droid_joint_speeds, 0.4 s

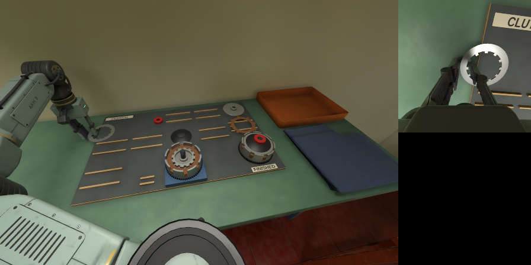R joints -69 101 86 70 -99 -97 -7, 740 347 877, 0 0 -100, 10 -100 0, 26. Torso joints 583. Base. Camera 236 -15 1314, 69 -13 -71, -18 -98 0

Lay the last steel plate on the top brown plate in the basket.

[0.00, 0.00, 0.00, -0.01, 0.00, 0.00, 0.01, 0.90, 0.000, 0.000, 0.000, 0.000]
